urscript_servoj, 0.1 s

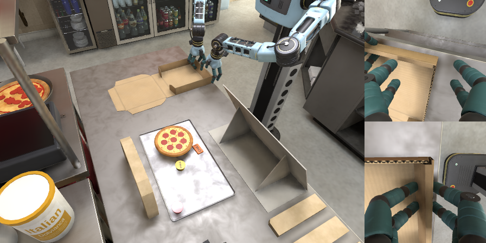R joints 69 42 -103 96 69 -65 -121, 437 -171 25, 1 0 -100, -100 -2 -1, 16, tips 19 -17 129, 19 15 128, -19 15 128, -19 -17 129. L joints 58 22 -85 88 66 -69 -15, 441 -13 65, 1 -26 -97, -15 95 -26, 87, tips 19 52 131, 19 -51 131, -19 -51 131, -19 52 131. Torso joints 839. Base. Camera 1046 867 811, -30 -61 -73, -90 44 0
servoj([1.1965, 0.7244, -1.7920, 1.6719, 1.2111, -1.1404, -2.1048]) # right
rq_move(219) # right
set_thumb([0.019, -0.017, 0.129]) # right
set_index([0.019, 0.015, 0.128]) # right
set_middle([-0.019, 0.015, 0.128]) # right
set_ring([-0.019, -0.017, 0.129]) # right
servoj([1.0204, 0.3776, -1.4796, 1.5419, 1.1545, -1.1956, -0.2639]) # left
rq_move(57) # left
set_thumb([0.019, 0.052, 0.131]) # left
set_index([0.019, -0.051, 0.131]) # left
set_middle([-0.019, -0.051, 0.131]) # left
set_ring([-0.019, 0.052, 0.131]) # left
set_torso([0.839])
set_base([0.000, 0.000, 0.0000])

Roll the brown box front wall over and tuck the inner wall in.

servoj([1.1915, 0.7190, -1.7937, 1.6622, 1.2113, -1.1368, -2.1052]) # right
rq_move(253) # right
set_thumb([0.019, -0.008, 0.126]) # right
set_index([0.019, 0.001, 0.122]) # right
set_middle([-0.019, 0.000, 0.122]) # right
set_ring([-0.019, 0.002, 0.121]) # right
servoj([1.0141, 0.3980, -1.4843, 1.5690, 1.1216, -1.1683, -0.2476]) # left
rq_move(56) # left
set_index([0.019, -0.052, 0.131]) # left
set_middle([-0.019, -0.051, 0.130]) # left
set_ring([-0.019, 0.051, 0.131]) # left
set_base([0.000, 0.000, 0.0001])
